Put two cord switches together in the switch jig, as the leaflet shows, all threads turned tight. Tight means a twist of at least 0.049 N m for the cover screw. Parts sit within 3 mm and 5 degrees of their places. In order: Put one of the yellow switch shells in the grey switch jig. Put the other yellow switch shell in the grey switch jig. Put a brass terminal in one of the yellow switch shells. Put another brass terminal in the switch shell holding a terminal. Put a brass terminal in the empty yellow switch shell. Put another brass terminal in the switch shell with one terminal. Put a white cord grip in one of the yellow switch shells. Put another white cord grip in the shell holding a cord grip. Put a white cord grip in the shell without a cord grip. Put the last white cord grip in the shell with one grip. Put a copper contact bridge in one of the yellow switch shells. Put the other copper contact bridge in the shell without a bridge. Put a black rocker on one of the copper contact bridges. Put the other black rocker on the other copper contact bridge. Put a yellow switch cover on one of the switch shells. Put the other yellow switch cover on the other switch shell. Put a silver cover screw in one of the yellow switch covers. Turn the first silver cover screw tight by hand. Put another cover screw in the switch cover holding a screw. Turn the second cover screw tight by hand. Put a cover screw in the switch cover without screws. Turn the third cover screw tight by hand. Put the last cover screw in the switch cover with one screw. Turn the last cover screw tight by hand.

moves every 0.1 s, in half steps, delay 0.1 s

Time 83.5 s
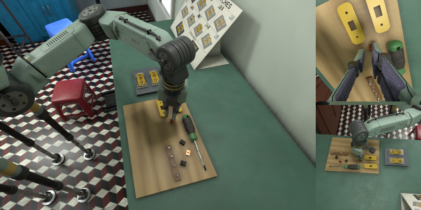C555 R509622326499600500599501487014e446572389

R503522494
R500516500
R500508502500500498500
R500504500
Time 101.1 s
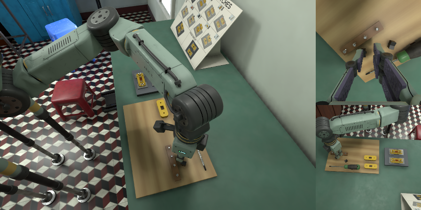C555 R516623289499600500533500594020e463564361

R505512495
hold
hold
hold
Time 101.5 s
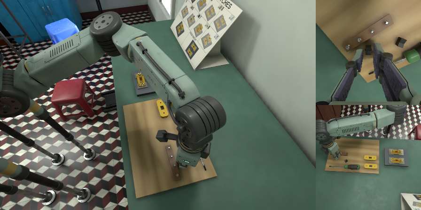C555 R517625287500600500531500595020e464565360

R500508500
R500514500
R500518500
R500516500
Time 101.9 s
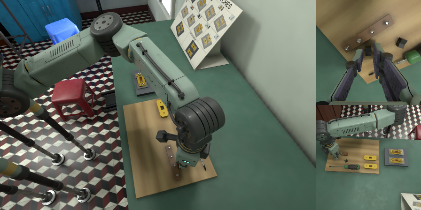C555 R517627287500600500531500595020e464566360

R500512500
R500508500
hold
hold
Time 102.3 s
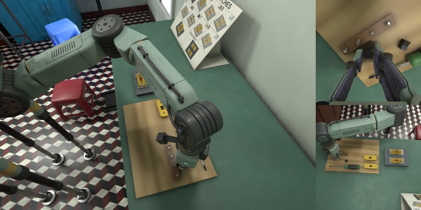C555 R517629287500600500531500595020e464567361

R500500500500498500489
hold
R500500500500500500500
hold
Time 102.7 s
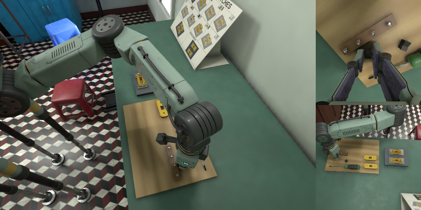C555 R517629287500600500531500595012e464567361

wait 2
R500500500500500500497
R500500500500500500497
R500500500500500500497
R500500500500500500497
R500500500500500500497
R500500500500500500497
R500500500500500500497
R500500500500500500497
R500500500500500500497
R500500500500500500497
R500500500500500500497
R500498500500500500497
R500488500500500500497
R500476502500500500497
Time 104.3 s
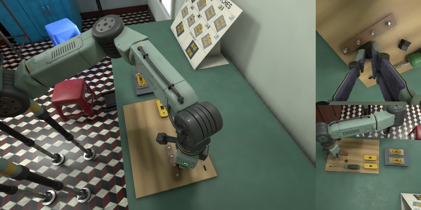C555 R517629287500600500531500595011e464567361

R498462512500504500497e491476505
R494454527500508500497
R484454564500518500497
R475464599500528500497
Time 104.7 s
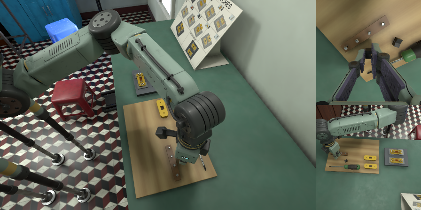C555 R516621291500600500535500594011e461562365

R472480621500536500497e441496592
R468490629502538502504e433502595
R466496632502540502500e427506592
R466500632502540502500e424512586
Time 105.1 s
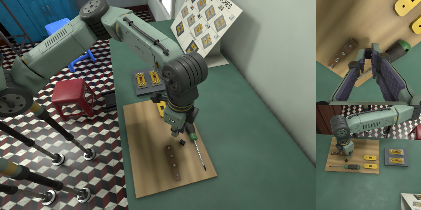C555 R510617315500600500557500582011e447563385

R468502633500540500500e421516579
R468502631500538500500e420520571
R468500633502538500500e420518563
R467500635502540502500e419520556
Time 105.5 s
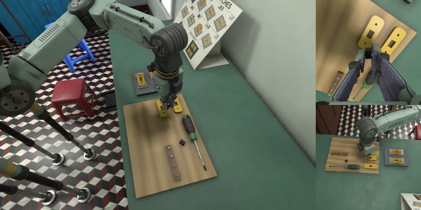C555 R503617343501600499577500564011e430566400

R468500631502540502500e422522549
R468504633500538500500e421520543
R469508627502538500500
R473512613502534500500
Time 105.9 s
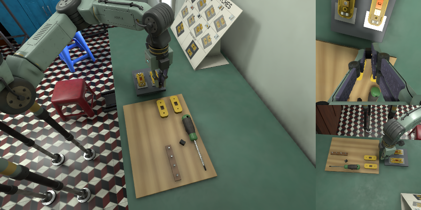C555 R497617369500600499591500541011e414571409

R479520586502526500500
R488524553502516500500
R494520523
R499512508e496500501
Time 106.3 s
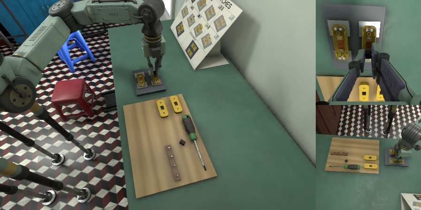C555 R493621385500600500597500525011e408576412

R500506500500500500500e498496500
hold
hold
hold
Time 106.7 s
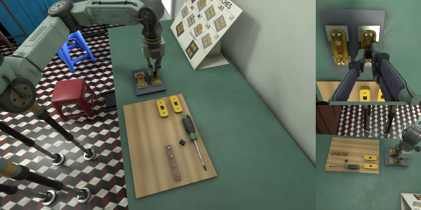C555 R493622385500600500597500525011e407575412

hold
R500502500
hold
R500504500
R500506500
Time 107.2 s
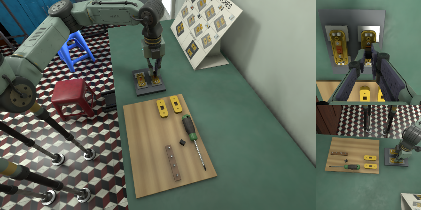C555 R493623385500600500597500525011e407576412

R500508500
R500508500
R500508500
hold
